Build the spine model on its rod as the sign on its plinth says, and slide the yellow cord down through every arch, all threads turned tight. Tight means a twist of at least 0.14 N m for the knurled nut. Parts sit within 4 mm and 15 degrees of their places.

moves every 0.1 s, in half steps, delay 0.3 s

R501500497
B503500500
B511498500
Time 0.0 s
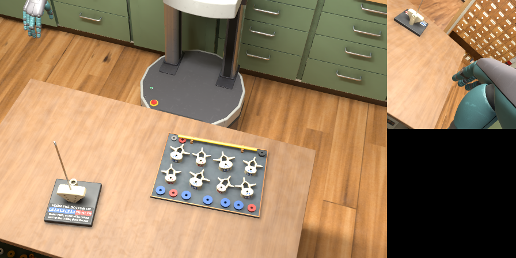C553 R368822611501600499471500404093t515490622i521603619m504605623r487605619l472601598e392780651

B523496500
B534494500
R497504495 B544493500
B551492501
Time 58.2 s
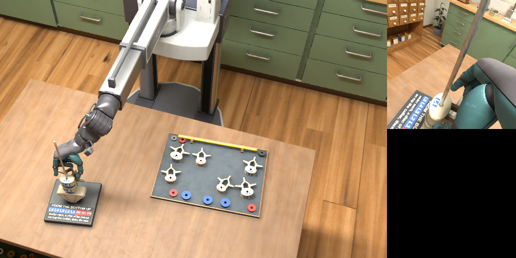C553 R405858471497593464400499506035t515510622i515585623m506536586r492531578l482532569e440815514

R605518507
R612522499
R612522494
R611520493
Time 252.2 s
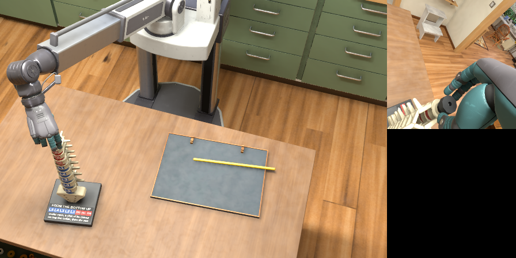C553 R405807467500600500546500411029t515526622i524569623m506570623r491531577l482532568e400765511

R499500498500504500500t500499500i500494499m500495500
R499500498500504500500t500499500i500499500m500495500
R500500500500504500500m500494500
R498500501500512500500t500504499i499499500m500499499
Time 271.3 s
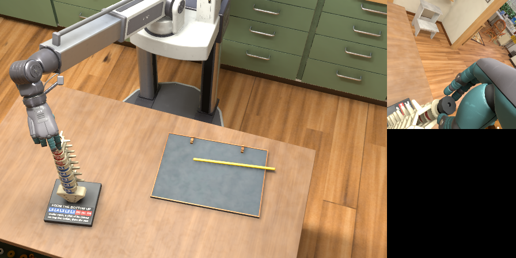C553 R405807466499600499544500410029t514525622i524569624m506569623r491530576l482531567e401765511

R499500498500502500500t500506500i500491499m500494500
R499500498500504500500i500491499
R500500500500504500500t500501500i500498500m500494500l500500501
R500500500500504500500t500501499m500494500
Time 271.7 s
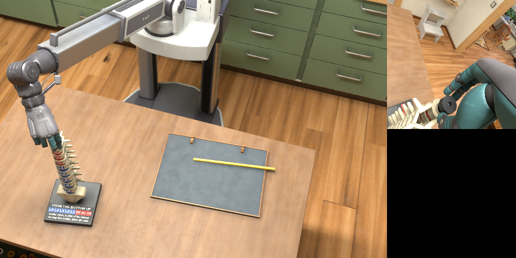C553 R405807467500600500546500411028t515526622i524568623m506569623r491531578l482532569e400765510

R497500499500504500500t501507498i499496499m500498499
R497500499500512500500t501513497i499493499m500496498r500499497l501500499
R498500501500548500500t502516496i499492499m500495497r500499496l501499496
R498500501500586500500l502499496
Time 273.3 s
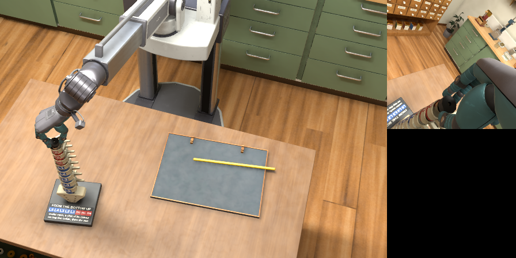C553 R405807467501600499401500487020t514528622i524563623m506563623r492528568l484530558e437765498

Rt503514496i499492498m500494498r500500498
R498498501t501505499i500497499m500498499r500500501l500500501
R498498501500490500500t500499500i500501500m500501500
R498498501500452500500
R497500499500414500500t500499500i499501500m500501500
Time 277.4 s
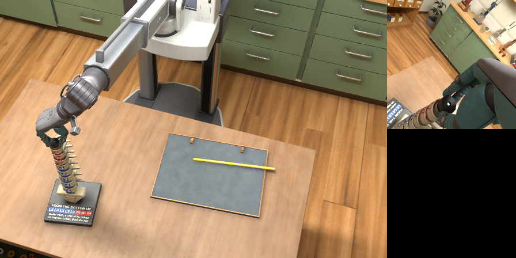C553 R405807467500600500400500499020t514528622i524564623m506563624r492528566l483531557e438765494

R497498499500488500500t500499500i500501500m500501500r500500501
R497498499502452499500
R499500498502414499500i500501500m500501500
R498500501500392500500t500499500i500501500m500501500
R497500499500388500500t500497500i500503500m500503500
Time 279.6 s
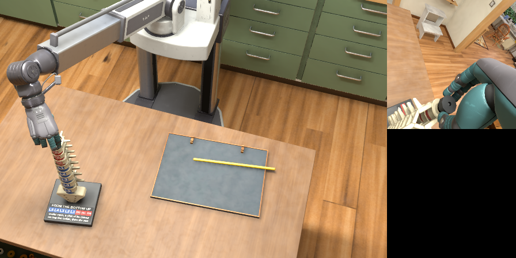C553 R405807467500600500545500411023t515527622i524565623m506566623r491532578l482532570e400765511

R498502501500546500500t502515497i499494499m500497498r500499496l501499497
R498500501500586500500t501511497i500495499m500498498l502499496
R498500501498606501500t502511497i499495499m499496498r500499496
R498500501498610501500t503511497i499493499m499494498r500499496l502500496
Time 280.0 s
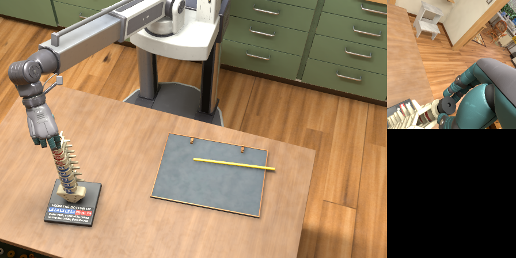C553 R405807466500600500541500409023t514526622i523564623m507563623r491532578l482533570e401765511

R498498501498610501500t504513496r500499496l501499496
R498498501499612503500t504514496i499491498m500493497r500499496
R498498501499612503500m500493497r500499496l501499496
R498498501499612503500r500499496l501500496
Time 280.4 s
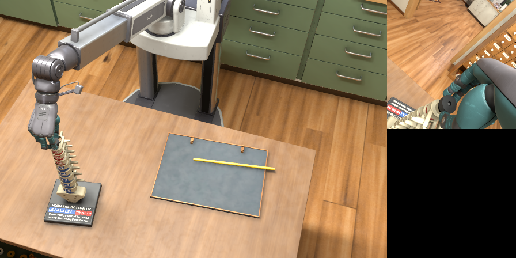C553 R405807467501600500474501403021t513529621i524565623m506564623r492530574l483531565e417766516

R498498501501610502500i498491498r500499496
R500496500501604502500t503515496r500499496l500500498
R499496498501568502500r500500496l500500498
R497498499501528502500
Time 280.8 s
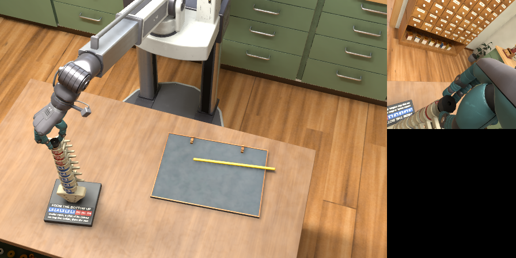C553 R405807467501600500413500451020t514529622i524564623m506563622r492529570l484530560e433766507

hold
Rt504515495r500500497
Rt503510498i499494499m500496499r500500498
R498498501500498500500t501503499i500498499m500499499r500500499
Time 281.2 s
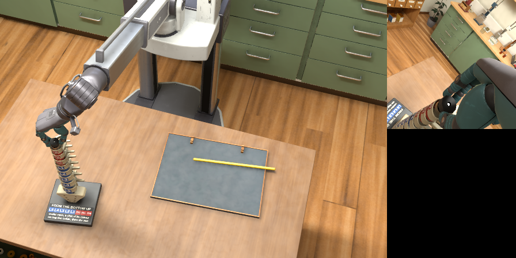C553 R405807467500600500400500499020t514528622i524564623m506563622r492529566l483531557e438765494

R498498501500490500500t500499500i500501500m500501500r500500501
R497500499500452500500
R499500498502414499500t500499500i500501500m500501500
R498500501502392499500i500501500m500501500
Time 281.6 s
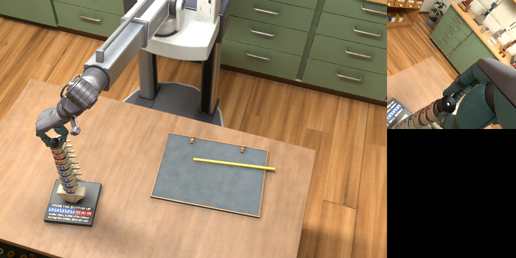C553 R405807467500600500400500498021t514528622i524564623m506564623r492529565l483531556e438765494

R497500499499388498500t500497500i500503500m500503500
R497500499499388498500m500503500
R499500498499386498500t500499500m500502500
R499500498499386498500i500502500m500502500r500501504l500499504
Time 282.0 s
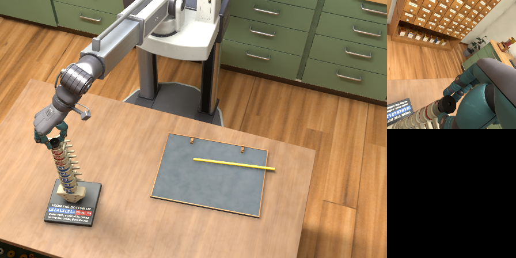C553 R405807467500600501419501441025t514526622i524566623m506565623r492528566l483531557e433766506

R499500498499386498500t501502500r499501506l499500508
R499500498499386498500l499500506
R499500498498394497500l499502509
R497500499498432497500r500501503
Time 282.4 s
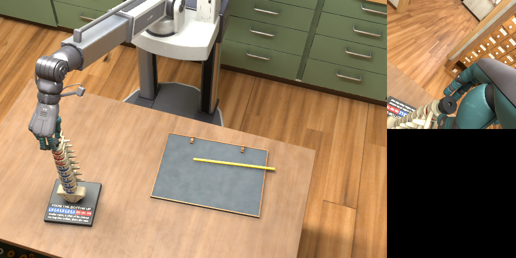C553 R405807467499600501487501401029t514525622i524569623m506568623r492529568l483530559e417766515

R497500499r500501503
Rr500501503
Rr500501502l501501502
Rt500503500i500496500m500499501r500501502l500501503
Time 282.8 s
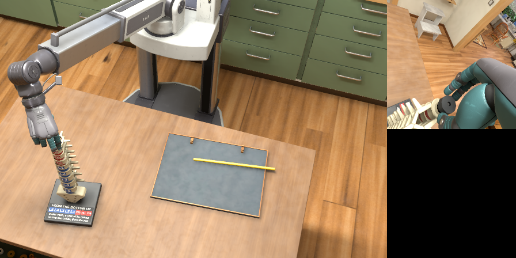C553 R405807466500600500546500411029t515526622i524569623m506569623r491530574l482531567e400765511

Rt500506499i500492499m500496500
R500500500500502500500t500503500m500495500
R500500500500504500500t500500499i500493499m500494500
R500500500500504500500i499500500m500495500l501500500
R499500498500504500500t501500500m500495500
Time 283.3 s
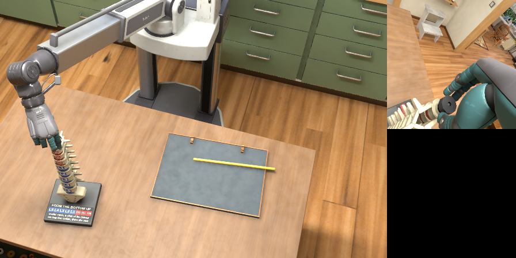C553 R405807466500600500546500411025t515527622i524566623m506568623r491532578l481532570e400765511

R498500501500512500500t501507499i499498500m500498499
R498500501500548500500t502513497i499495499m500497498r500499496l501499497
R498500501500586500500t501510498i500496499m500498498l502499496
R498498501500606500500t502509498i500496499m500497498r500499496
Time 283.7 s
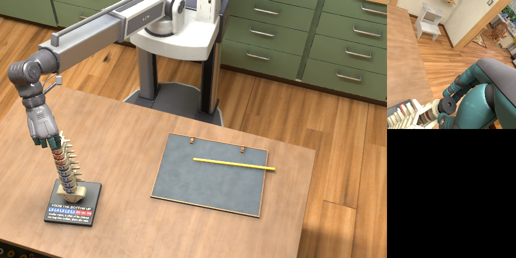C553 R405807466500600500543500410023t514526622i524565623m506563623r491532578l482532570e400765511

R498498501498610501500t503510497i499495499m500495498r500499496l502500496
R498498501499610503500t503511497i499493499m499494498r500499496l501499496
R498498501499610503500t503513496m499493497r500499496
R498496501499612503500t503514496i499491498m499492497r500499496l501499496
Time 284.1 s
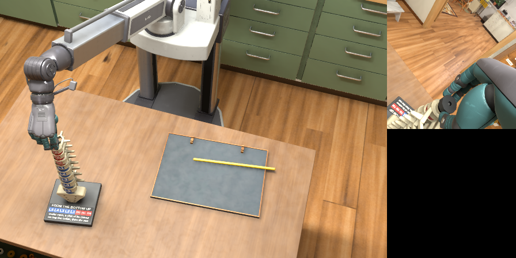C553 R405807467501600501493501400021t514528622i524564623m507564623r492531575l483531567e412766516

R498496501499612503500r500499496l501500496
R500496500499612503500i498491498r500499496
R500496500501604502500t503515495r500499496l501500498
R500496500501568502500r500500496l500501498
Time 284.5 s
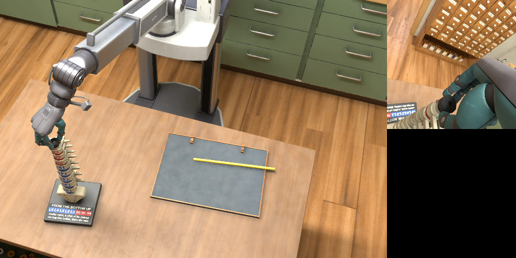C553 R405807467501600500424501435020t514529622i524564623m506563622r492530571l483530562e430766510

R497496499501528502500
Rr500500496l500501499
hold
Rt503511497i499494499m500495498
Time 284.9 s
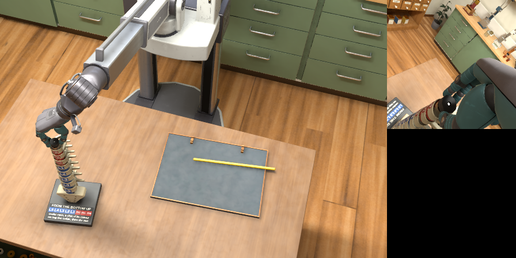C553 R405808467500600500400500497020t514528622i524564623m506563623r492529567l483530558e438765495

R498498501500498500500t501504499i500498499m500498499r500500501
R498498501500490500500t500499500i500501500m500501500
R497498499500454500500
R499498498502414499500t500499500i500501500m500501500
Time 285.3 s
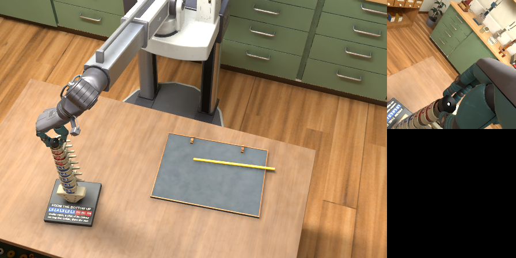C553 R405807467500600500400500499020t514528622i524564623m506563623r492529564l483531557e438766494

R498500501502392499500i500501500m500501500
R497500499499388498500t500497500i500503500m500503500
R497500499499388498500
R499500498499386498500t500499500r500500501l500500501
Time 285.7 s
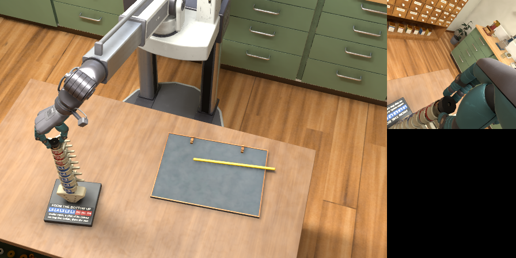C553 R405807467500600501409500458024t514526622i524566623m506565623r492529566l483531557e436765502

R499502498499386498500i500502500m500502500r500500504l500500506
R499502498499388498500t501502500i500501500r500499505l500500505
R499500498499388498500r499502508l500501509
R499500498498394497500r499502506l500500504
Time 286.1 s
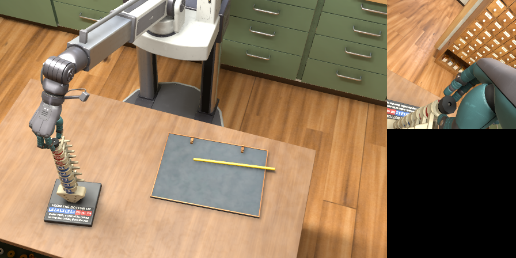C553 R405807467500600501468501405029t514524622i524568623m506567623r492529566l483531558e422766515

R497500499498430497500r499502505
Rl500501502
Rr500501502l500501505
R500500500502500499500
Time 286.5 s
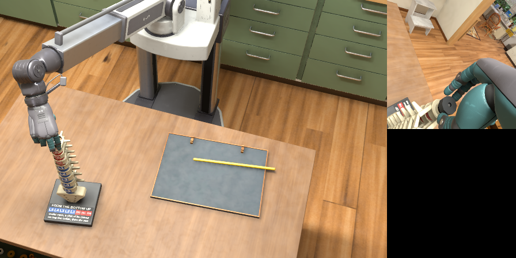C553 R405807466499600500541500409028t515525622i524569623m506568623r492530575l483531565e403765512

Rl500501502
Rt500502500i500497500m501499500r500500501l500501502
R500500500500502500500t500506500i500493500m501495500
R500500500500504500500
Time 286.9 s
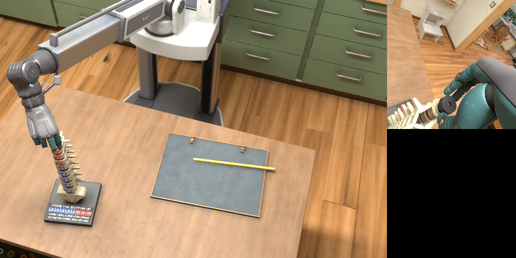C553 R405807466500600500546500411028t515526622i524569623m506568623r491531578l482532569e400765510

R500500500500504500500t500500499i500493499m500495500
R499500498500504500500i500499500r500500499
R499500498500504500500t501508498i499496499m499497499r500500498
R498500501500510500500t502515496i499495499m499496498r500499496l501499497
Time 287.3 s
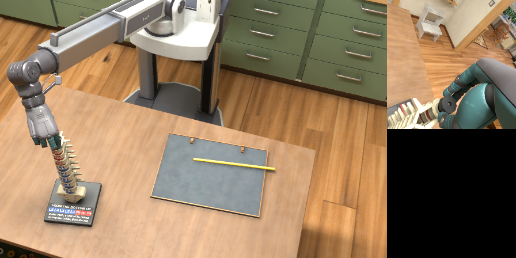C553 R405807467500600500545500410022t514527623i524565623m507565623r491531579l482532570e400765511

R498500501500546500500i499494499l501499496
R498500501500586500500r500499496
R498500501498608501500t502514496i498492498m500496498r500499496l501499496
R497498499498612501500t503515496m500495498r500499496l501499496
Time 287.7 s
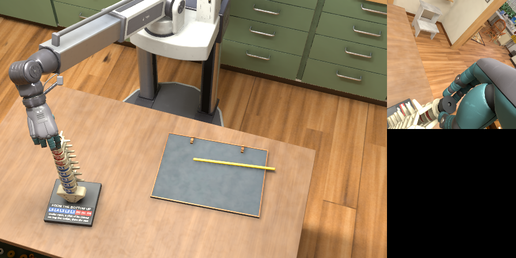C553 R405807467500600500538500407021t514528622i524564623m506563623r492531577l482532569e401765511

R497498499498610501500t503516495i498491498m500494498r500499496
R498498501499610503500i499490498r500499496l501500496
R498498501499612503500r500499496l501500496
R498498501499612503500r500499496
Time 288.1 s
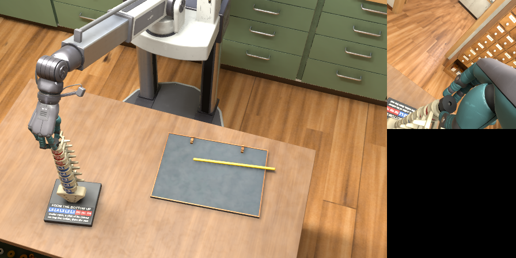C553 R405807467501600500464501407020t514529622i524564623m506564622r492530573l483531563e417766516

R498498501501612502500i498490498m500493497r500499496l500500497
R498496501501604502500r500500496
R498496501501568502500
hold
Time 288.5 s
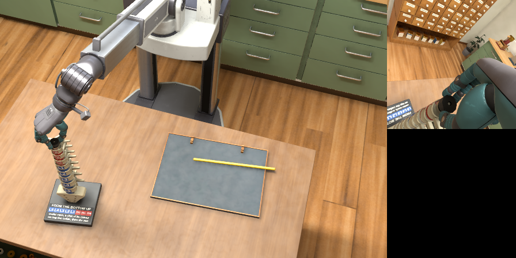C553 R405808467500600499408500460019t514529622i525564623m506564623r492529569l484530559e433766507

Rr500500497
hold
Rt503512496i498493498m500495498r500500498
Rt501504499i499498499m500498499r500501500
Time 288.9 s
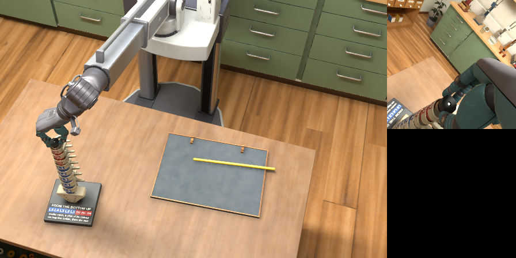C553 R405808467500600500400500499019t514529622i525563623m506563622r492529566l483531557e438766494

R498498501500490500500t500499500i500501500m500501500r500500501
R497498499500452500500
R497498499500414500500i500501500m500501500
R498500501500394500500t500499500i500501500m500501500
R497502499500388500500t499498500i500503500m500503500
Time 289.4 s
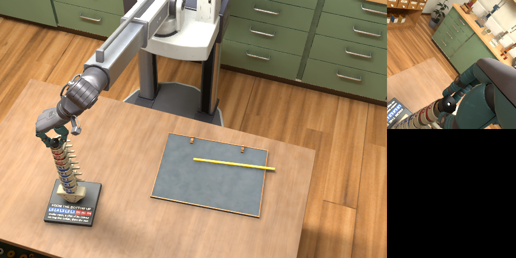C553 R405807467500600500400500492022t514527622i525565623m506564623r492529566l483531557e438766495

R497502499499386498500t499497500i500503500m500504500
R499500498499386498500t500498500i500503500m500502500l500500501
R499498498499386498500t501500500i500503500m500501500r500500503l500499504
R499500498499388498500t501501500i499502500r500500505l499501508
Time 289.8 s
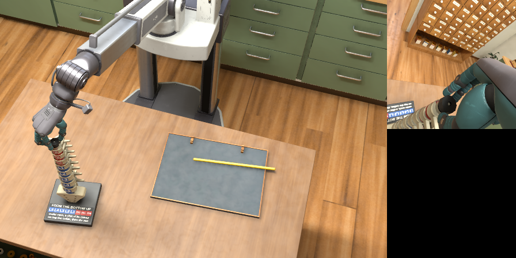C553 R405808467500600501433500426026t514526622i525567623m506566623r492528566l483531557e430766510

R499500498499388498500i499500500m500501500r499502508l500501506
R499500498501394497500r499502506l500501504
R497500499501430497500t500501500r499502505l500501507
R497500499r500501504l500501506
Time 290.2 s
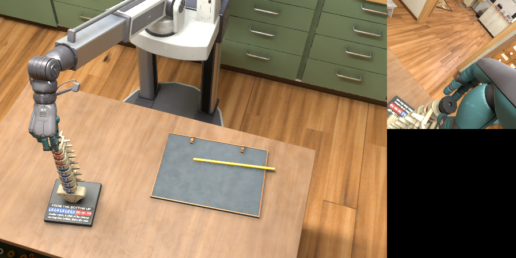C553 R405807467499600500507500400029t514525622i524570623m506568623r492528570l482530562e412766515

Rr500501503
R500500500499500498500
Rl500501502
hold
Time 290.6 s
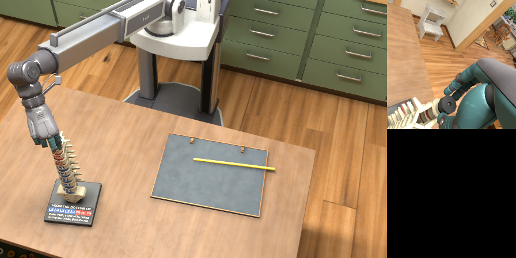C553 R405807467500600500546500411028t515526622i524569623m506569623r491531577l482531569e400765510

Rt500503500i500495500m500499500
R499500498500502500500t500506500i500492499m500496500
Ri500492499
R499500498500504500500t500500499i500494499m500496500
R499500498500504500500i500499500m500496500
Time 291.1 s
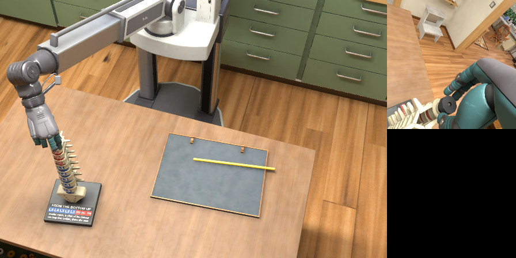C553 R405807467500600500546500411028t515526622i524568623m506569623r491531579l482532570e400765511

R500500500500504500500m500496500
R498500501500512500500m500496500
R498500501500548500500t501502500i499498500m501500500
R498500501500586500500t501508498i499495499m500497498r500499498l500500499
